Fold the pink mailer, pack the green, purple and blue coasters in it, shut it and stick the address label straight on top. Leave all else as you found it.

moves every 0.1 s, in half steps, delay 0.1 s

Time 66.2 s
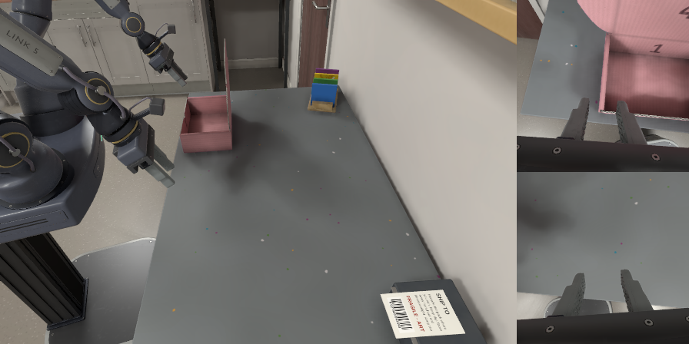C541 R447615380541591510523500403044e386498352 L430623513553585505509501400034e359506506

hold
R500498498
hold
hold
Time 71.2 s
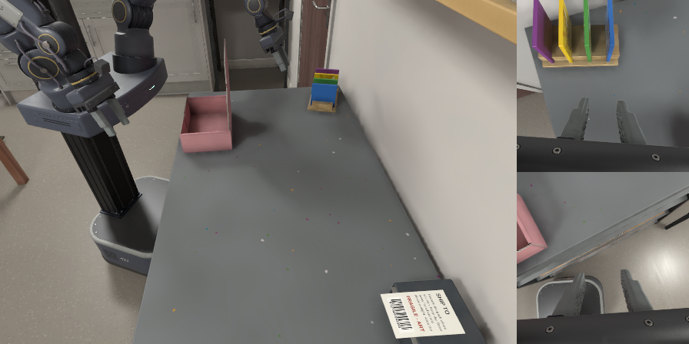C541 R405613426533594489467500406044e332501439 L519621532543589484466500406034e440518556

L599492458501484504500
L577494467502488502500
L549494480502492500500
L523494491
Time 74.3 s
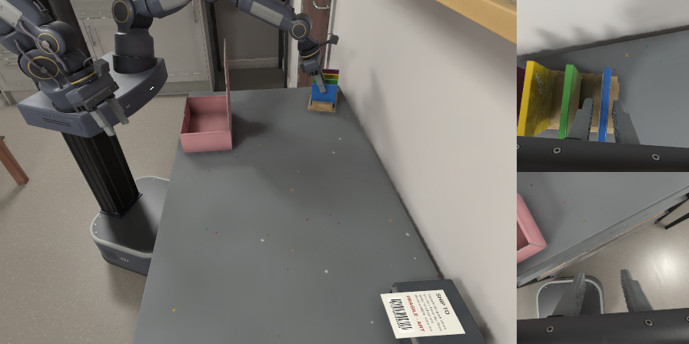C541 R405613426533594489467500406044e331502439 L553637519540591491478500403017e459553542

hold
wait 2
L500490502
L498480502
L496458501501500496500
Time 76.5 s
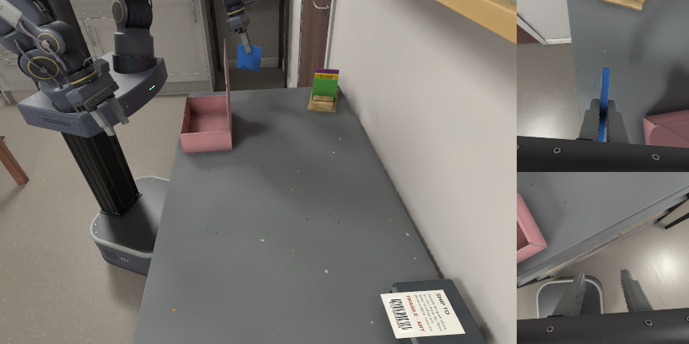C541 R405613426533594489467500406044e331502439 L483612550526596488488491401008e413501571

L378506545497494522500
R498500500 L402508508493492515500
L426510464486492507500
L457512413478490499500
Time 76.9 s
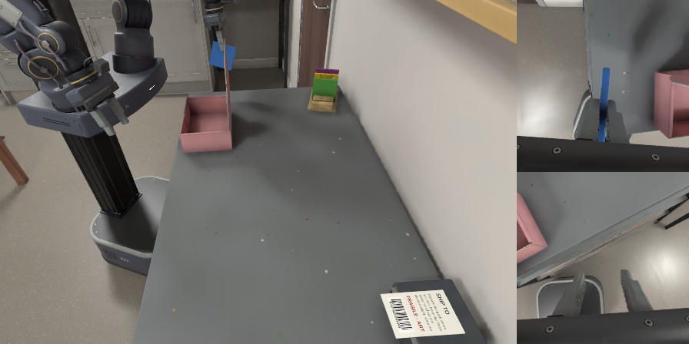C541 R405613426533594489467500406044e331502439 L459613557513598485494486401008e400499583

L481514379471488492500
L489514363470486487500
L491514361468486485500
L491510373470488485500
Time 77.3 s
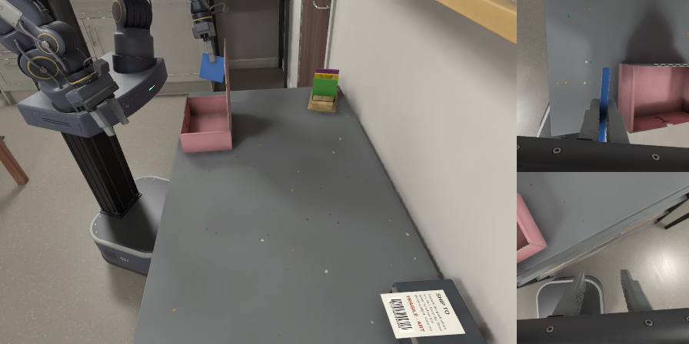C541 R405613426533594489467500406044e331502439 L453616535519593469501469405008e403499579

L493510392474490488500
L493508392474490488500
L493508380472488488500
L492508367468488485500e606556443
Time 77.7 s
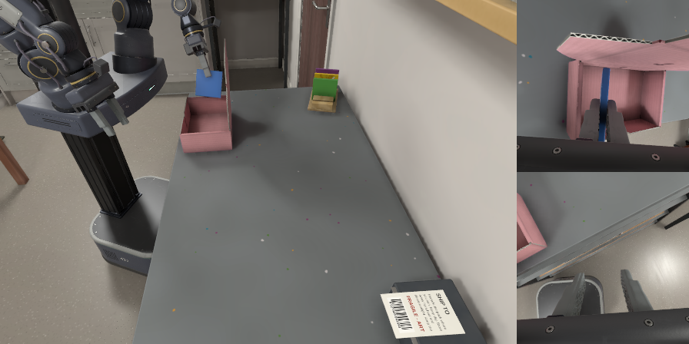C541 R405613426533594489467500406044e331502439 L452619513529585456504453412008e417503573

L492508367468488485500e602564424
L492508384472488488500e581564419
L492506412479492491500e552550431
L495502446487496495500e528534455
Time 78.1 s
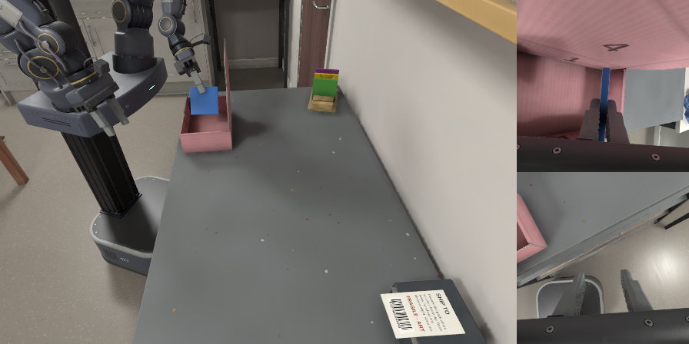C541 R405613425533594489467500406044e332501439 L451621484543570442506434425008e436514559

L497498477493498496500e513516478
L499500496e506506493
hold
hold
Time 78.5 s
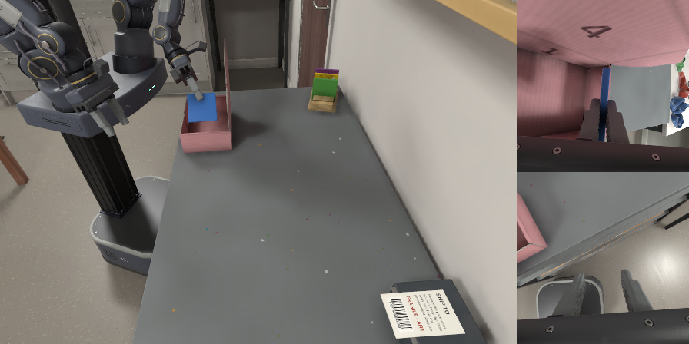C541 R405613426533594489467500406044e331502439 L450622477546565439506429429008e439518552

hold
L500512500
L503530497
L506556493
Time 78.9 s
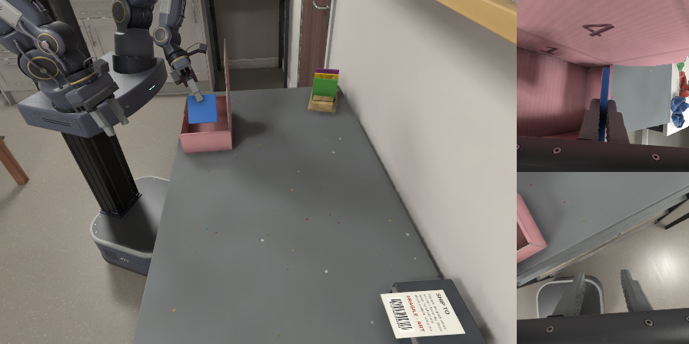C541 R405613426533594489467500406044e331502439 L450624477546565439506430429008e440519552

L508576493
L506576493
L503562495
L500538498
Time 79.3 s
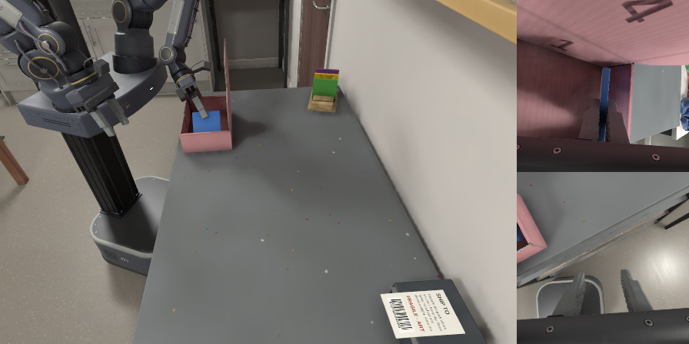C541 R405613425533594489467500406044e331502439 L452639475546565439506429429008e450533545

L498518502500500500536
hold
hold
hold
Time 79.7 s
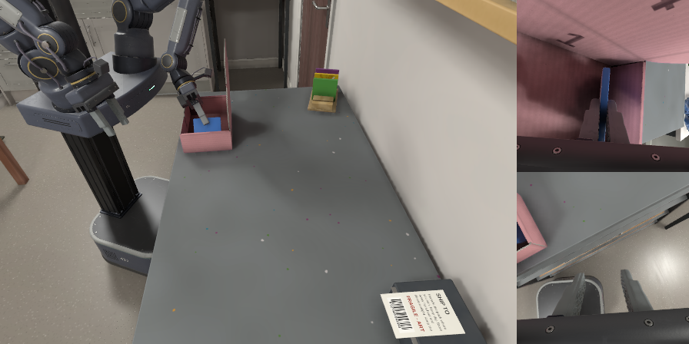C541 R405613425533594489467500406044e331502439 L452642475546565439506429429008e453539542

hold
hold
hold
hold
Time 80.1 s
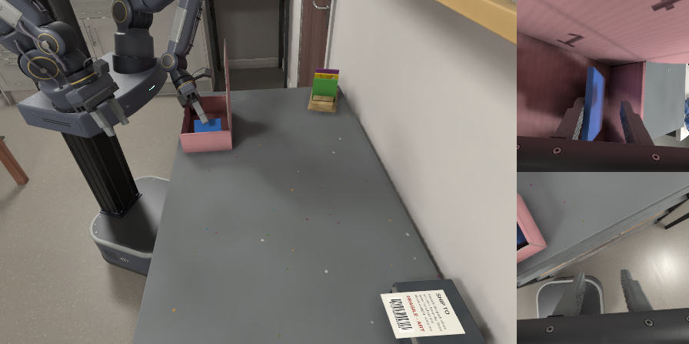C541 R405613425533594489467500406044e331502439 L452642475546565439506430429044e453539542

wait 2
L498506508504500501522
L499512512508500502500
L499520514512500501500
L497524516516500499500
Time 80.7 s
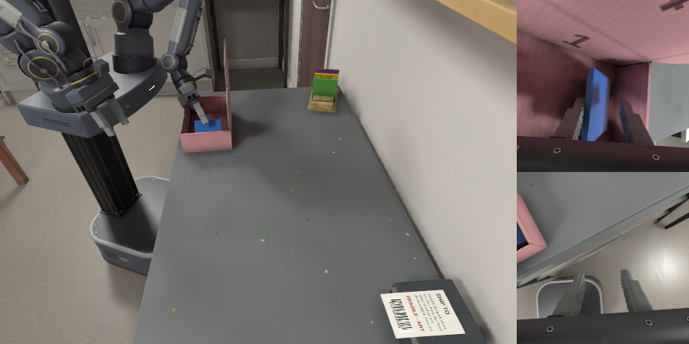C541 R405613425533594489467500406044e331502439 L452644476545567441506432427044e453539542

L495518522520500500500
L495502522522500503490
L493480515514500501500
L490458508506500501468
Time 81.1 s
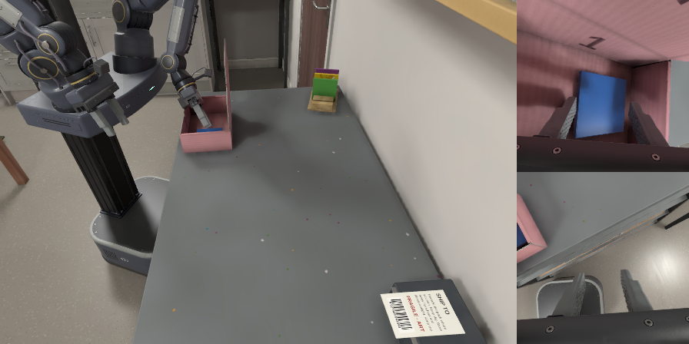C541 R405613425533594489467500406044e331502439 L451647480545575452507443418066e449535537

L486432515502500500500
L489412530502502498500
L501422564504504499500
L516442596508504500500
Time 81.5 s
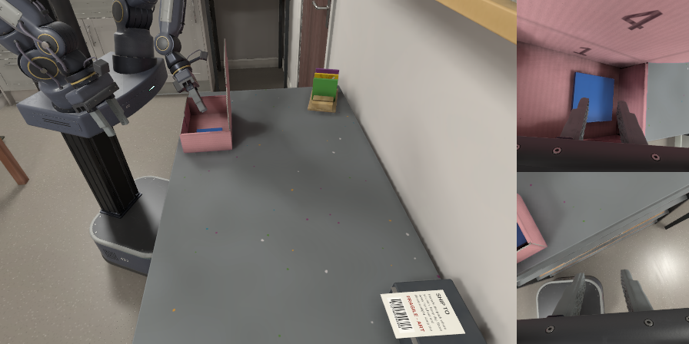C541 R405613425533594489467500406044e331502439 L449634483545576453506445417035e439520543

L528458618510504500500
L533464632511504498500
L534470634511506498500
L534470634513506499500
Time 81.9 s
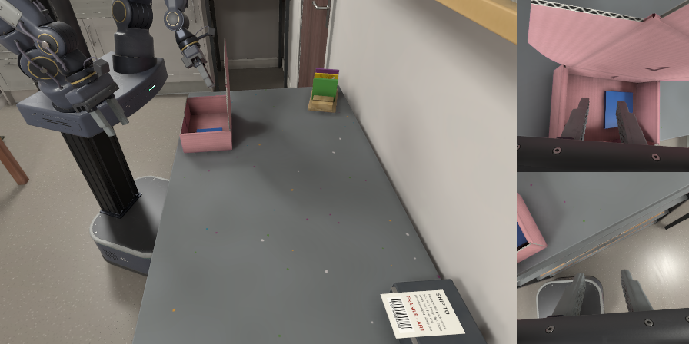C541 R405613426533594489467500406044e331502439 L455623509543579457502451413034e427508567

L531474623512504501500
L527476610510504500500
L523480591508504500500
L518486569506502499500
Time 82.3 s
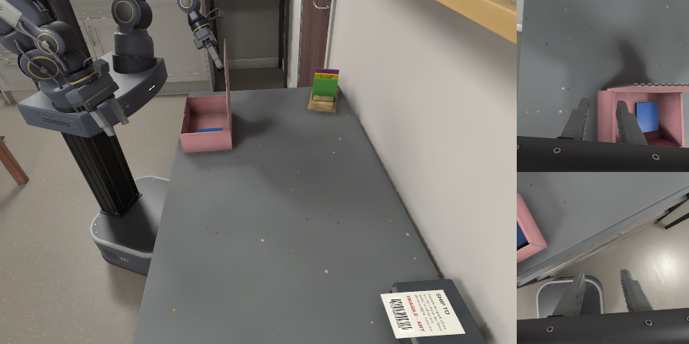C541 R405613426533594489467500406044e331502439 L461618534542582461499458409034e411503586

L510492539
L504496517502500498500
hold
hold
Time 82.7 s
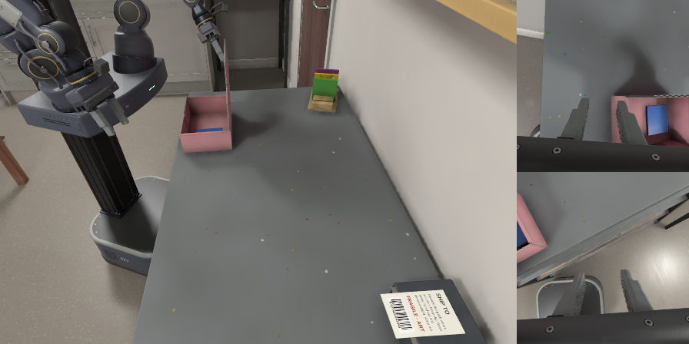C541 R405613426533594489467500406044e331502439 L463616541542583463498460408034e405503592

hold
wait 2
L496500499
hold
L498500500
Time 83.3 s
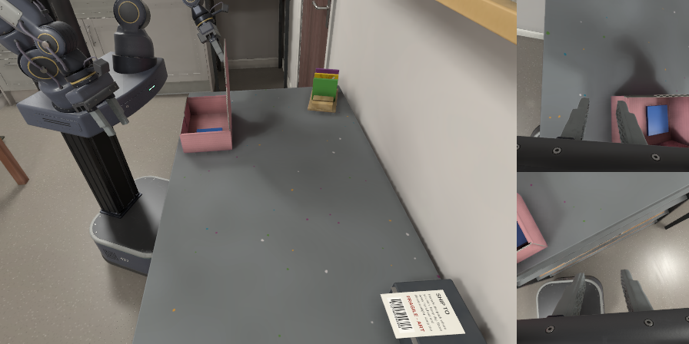C541 R405613426533594489467500406044e331502439 L463617541542583463498460408034e405503592

hold
hold
B499501500
B496506501
B493511502
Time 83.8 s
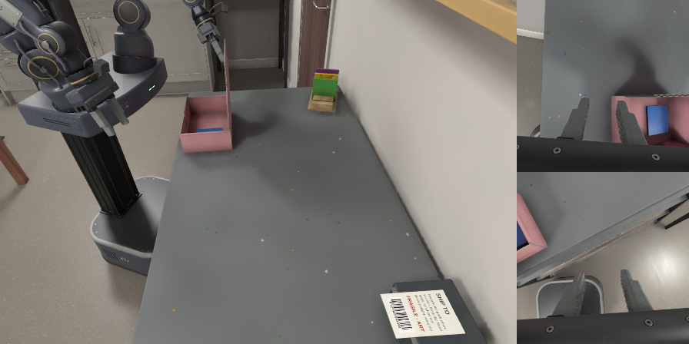C541 R405613426533594489467500406044e331502439 L463617541542583463498460408034e406503592

B493510502
hold
hold
hold
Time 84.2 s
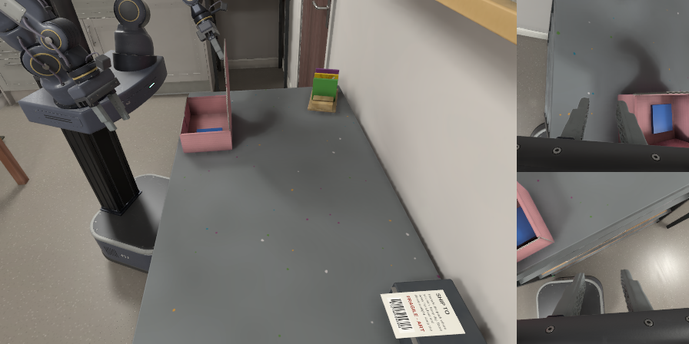C541 R404612431533594489467500405044e330502443 L462617546542583463498460408034e404503596

hold
hold
hold
hold
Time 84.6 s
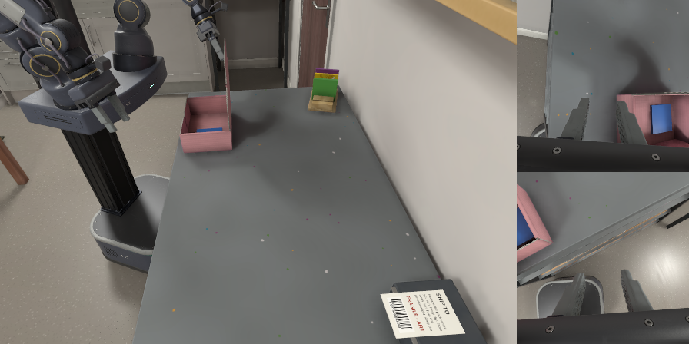C541 R404613430533594489467500405044e331502443 L462617545542583463498460408034e404503596

hold
L515500497502502500500
L536500493504502499500
L570500487510504500500
L598502482515508499500
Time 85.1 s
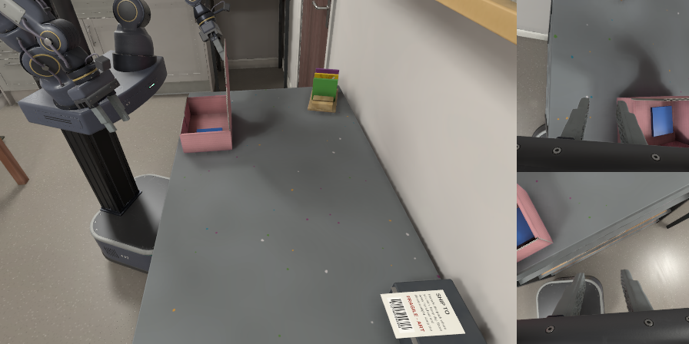C541 R404613430533594489467500405044e331502443 L465617545542583464497461408034e407503594

L617502480517510498500
L623504481517508498500
L623502479517508498500
L624502478517508498500
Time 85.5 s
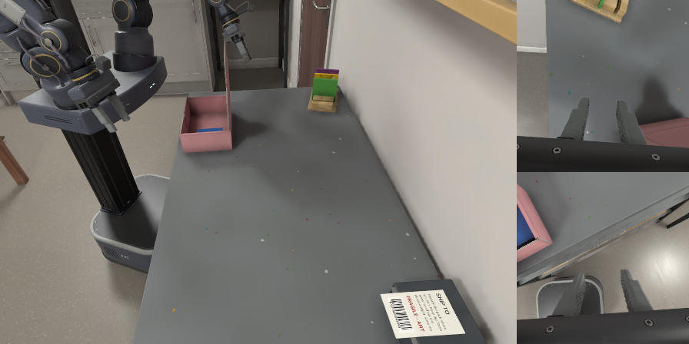C541 R404613430533594489467500405044e331502443 L485618541541586470492471405034e421506581

L623502479517508498500e571546448
L627500478517510498500
L627500480517510498500
L625500480517508498500
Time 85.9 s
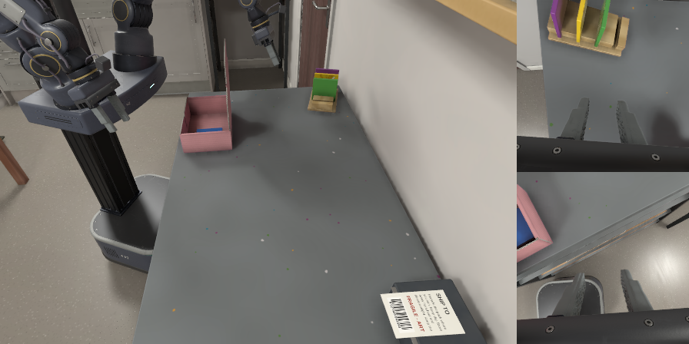C541 R404613430533594489467500405044e330502442 L515618536539590480485484402034e436515569

L621502481517508498500
L610500485515508497500
L585500488511506496500
L553498493507504497500
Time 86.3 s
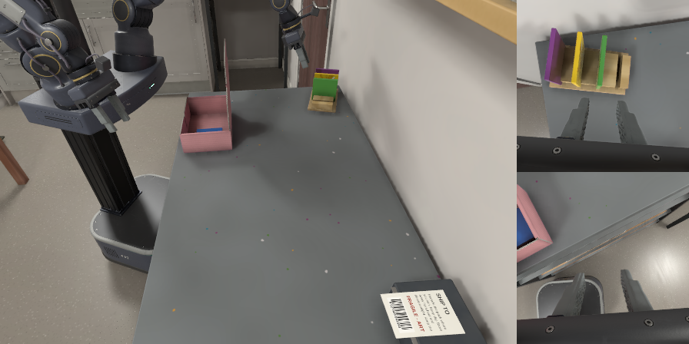C541 R404613430533594489467500405044e330502442 L541619532539591488479496402034e450532559

L525496497
L508496502500500498500
L500498502
hold
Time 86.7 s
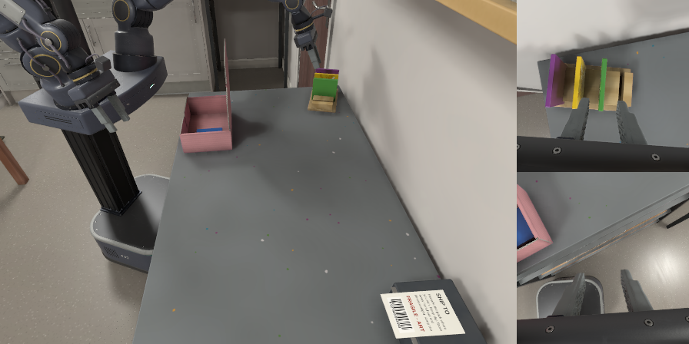C541 R404613430533594489467500405044e330502442 L548619531539592490477500403034e454539556

hold
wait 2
L500496502
hold
L498498502
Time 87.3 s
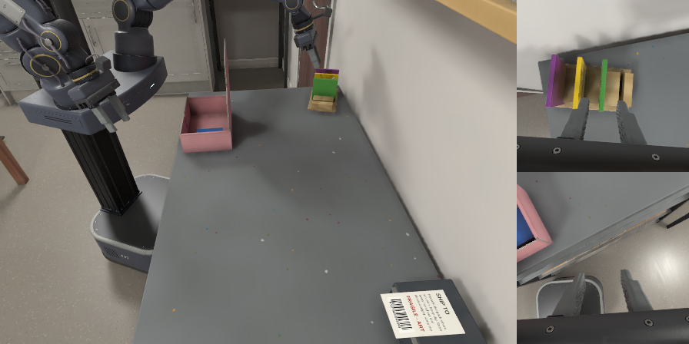C541 R404613430533594489467500405044e330502442 L548619531540591490477500403034e454538556

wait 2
L504510501
L511526498500500500490
L517548496
L522560494
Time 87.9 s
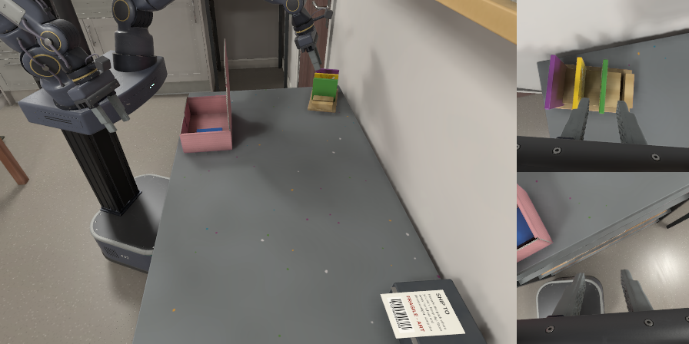C541 R404613430533594489467500405044e330502442 L549622531539591490477500403034e455541556

L524560495
L521552496
L513536497
L507520497
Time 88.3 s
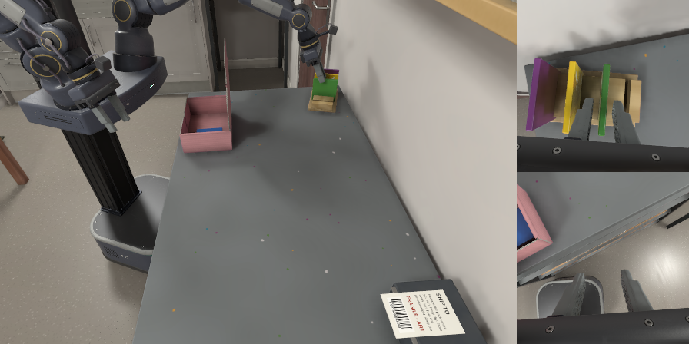C541 R404613430533594489467500405044e330502442 L554634530539591490477500403024e460553554

L502506500
hold
hold
L500498500500500500476
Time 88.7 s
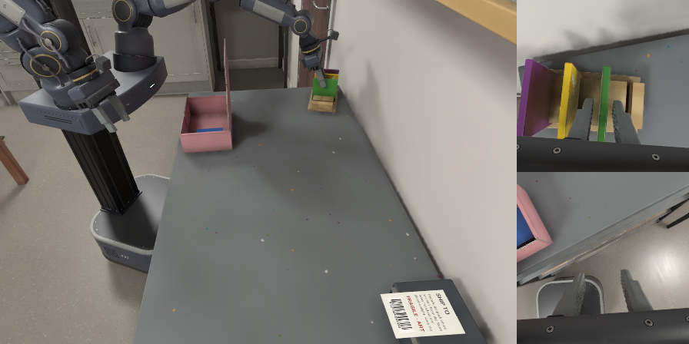C541 R404613430533594489467500405044e330502442 L555637530539591490477500403024e461557554

hold
hold
L496498501
hold
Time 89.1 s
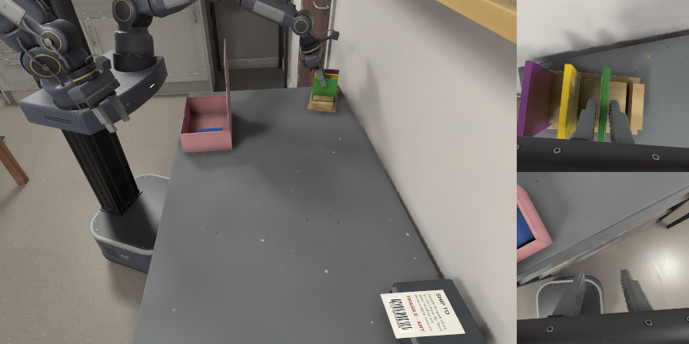C541 R404613430533594489467500405044e330502442 L556637529539591490477500403009e461557553

hold
hold
hold
L498490502
L498478502500500498500
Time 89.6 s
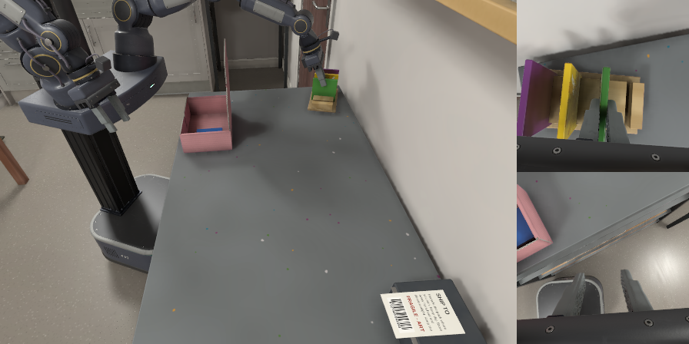C541 R404613430533594489467500405044e330502442 L555637529539591491477500403008e461557553

L496454501499500496500
L489434502498500491500
L478410506496498481500
L461398510493498474500
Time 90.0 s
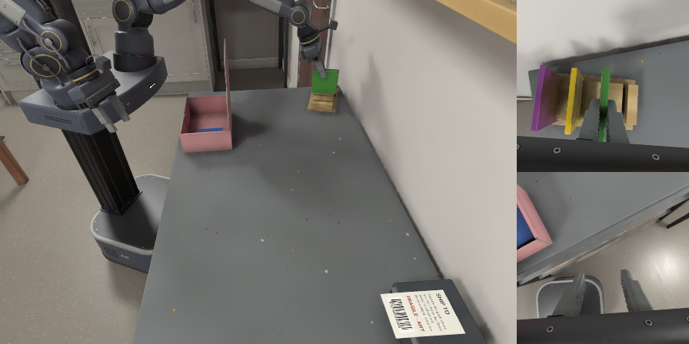C541 R404613430533594489467500405044e330502442 L554627530544589490477500403008e458549554

L436408521492498480500
L414436530490496492500
L391470540490492506500
L373492548489490520500
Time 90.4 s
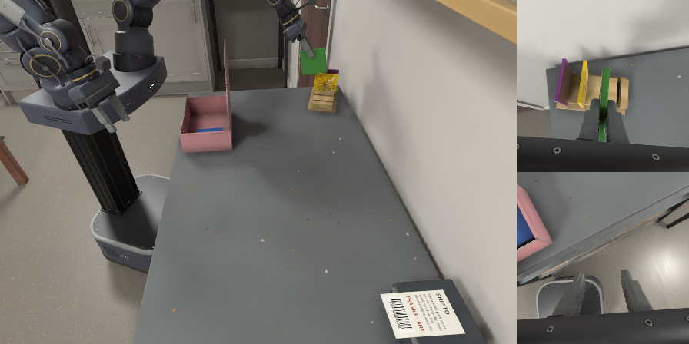C541 R404613430533594489467500405044e330502442 L540610534555582486480496402008e444525561

L364504551490488528500
L361508554489488530500
L362510552489490530500
L362508552489490530500
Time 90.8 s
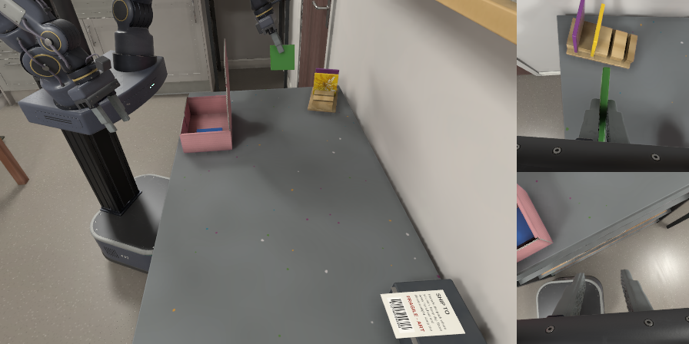C541 R404613430533594489467500405044e330502442 L513610545541590483490486402008e431511571

L362506550489490530500
L365506549489490530500
L362506550489490530500
L365506549490490528500
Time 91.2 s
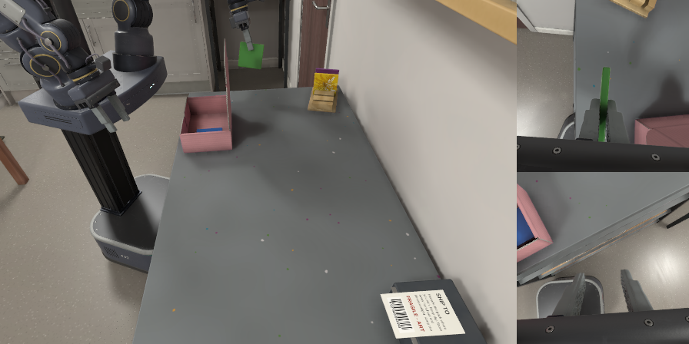C541 R404613430533594489467500405044e330502443 L484612555523595478501477403008e416504583

L368506543488490528500
L377506531486490526500
L404508490486490515500
L434510445485492503500
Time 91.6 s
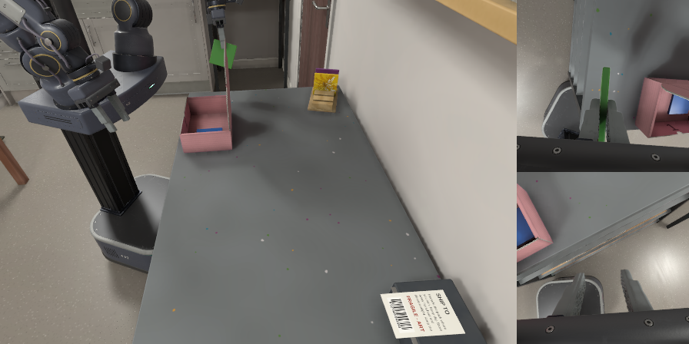C541 R404613430533594489467500405044e331502443 L459613562509595470512469406008e402501591

L464512400483494492500
L482514373481494486500
L493514361479494483500
L494514358479494481500
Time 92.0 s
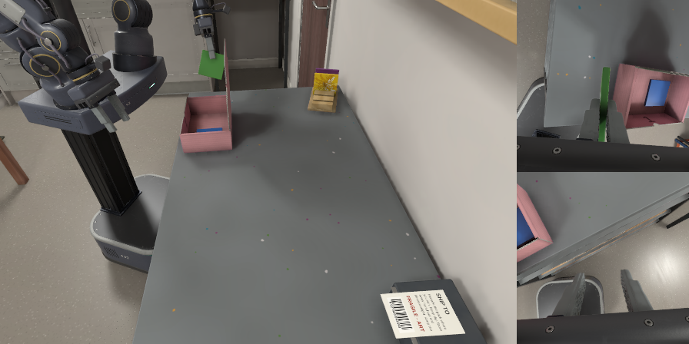C541 R404613430533594489467500405044e330502443 L452616540517590460515457411008e401501591

L493514361479494481500
L492512359479494481500
L494510358478492481500
L494510358478494479500
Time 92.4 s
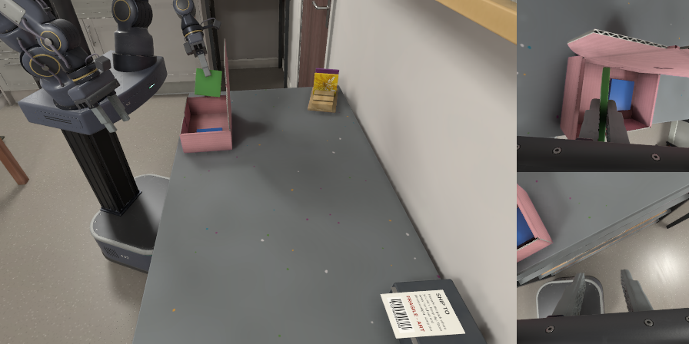C541 R404613430533594489467500405044e330502443 L451619511531581449512444418008e419506584

L495510364478494481500
L492508374479494483500
L494506403485496486500
L495504436490498490500
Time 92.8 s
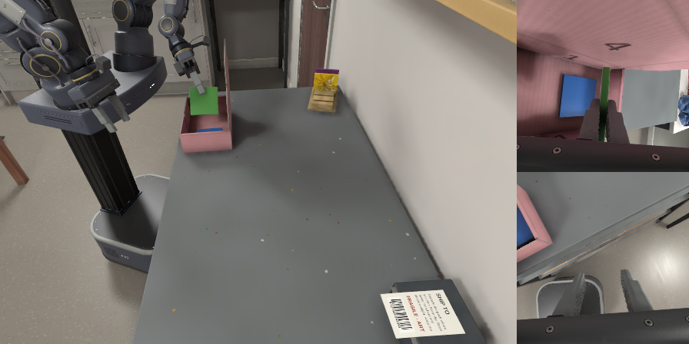C541 R404613430533594489467500405044e330502443 L450622484543568441507432427008e439519567

L499500469
hold
hold
hold
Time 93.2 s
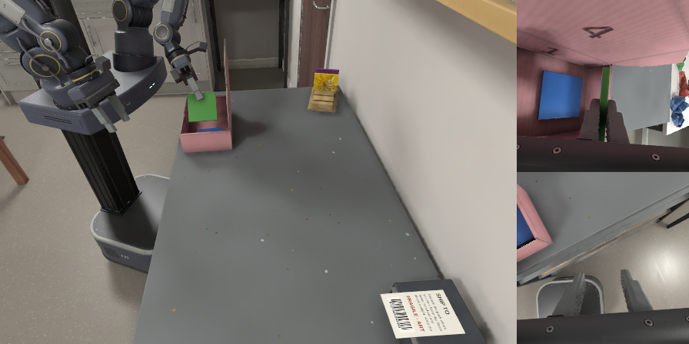C541 R404613430533594489467500405044e330502442 L450622478545565439506430429008e443523559

hold
L500512500
L502528498
L505548497
L505562497
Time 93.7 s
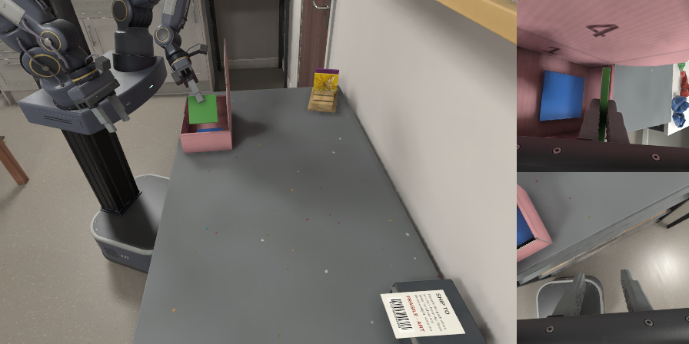C541 R404613430533594489467500405044e330502443 L450625477545565439505430429008e445526557

L505562497e542570478
L502552498
L502532500
L500516500500500500536
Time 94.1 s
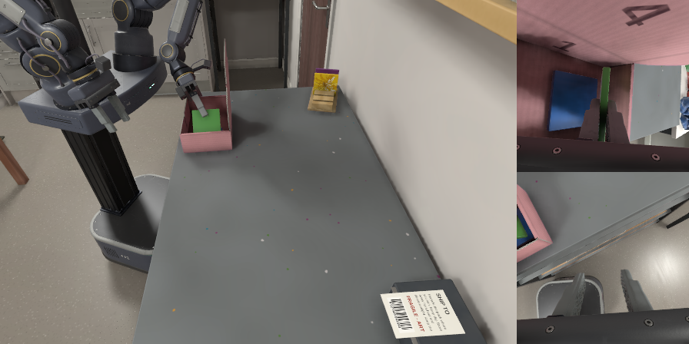C541 R404613430533594489467500405044e330502443 L452637476545565439506430429008e453538553

hold
hold
hold
hold
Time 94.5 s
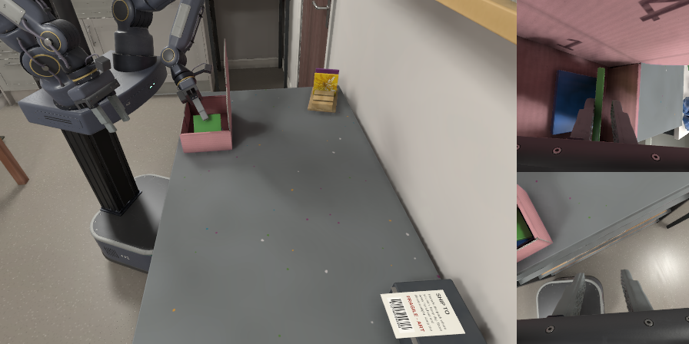C541 R404613430533594489467500405044e330502443 L452639476545565439506430429027e454541552

hold
hold
hold
L499510504502500498522
L499520506508500500500
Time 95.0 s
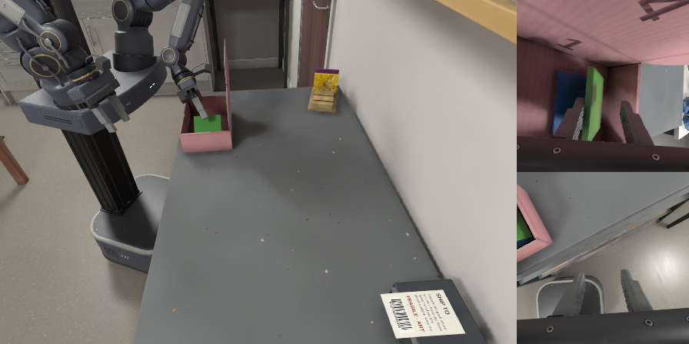C541 R404613430533594489467500405044e330502443 L452639476545565439506430429044e454541552

L498526510514500501500
L497524514516500501500
L496516520520500502500
L495504522522500501484
